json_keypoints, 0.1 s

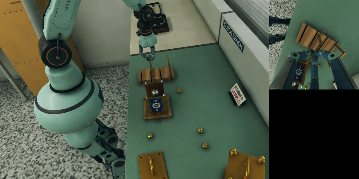R 418 48 135, 0 0 -100, 94 -35 0, 0, tips 0 -9 146, 6 5 144, -5 5 145. Base. Camera 121 -826 755, 15 73 -66, 93 -34 -17
{"arm": {"points": [418.1, 48.5, 255.3, 408.5, 51.8, 135.4, 427.2, 44.7, 135.3], "thumb": [0.0, -9.3, 146.1], "index": [5.6, 4.8, 144.2], "middle": [-4.7, 4.7, 145.4]}, "base": [0.0, 0.0, 0.000]}

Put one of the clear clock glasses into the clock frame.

{"arm": {"points": [412.4, 36.8, 301.1, 391.7, 44.5, 181.2, 432.0, 29.2, 181.0], "thumb": [0.0, 14.0, 130.9], "index": [-18.0, -10.2, 123.7], "middle": [20.9, -12.5, 122.2]}, "base": [-0.1, 0.1, 0.000]}
